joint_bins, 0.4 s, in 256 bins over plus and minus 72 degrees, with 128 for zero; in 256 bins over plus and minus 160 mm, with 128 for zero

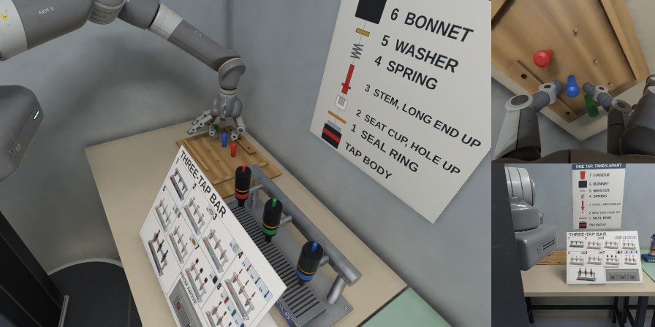R joints -48 76 -40 65 -111 -68 43, 654 319 58, -5 1 -100, -92 38 6, 37, tips 0 -31 176, 30 125 156, 0 28 178, -30 125 157. Torso joints 886. Camera 473 -584 703, 22 73 -65, 97 -24 6

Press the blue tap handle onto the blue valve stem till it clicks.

128 128 128 128 128 128 128 7 128 139 128 128 128 128 128 120 128 128 128 128 128
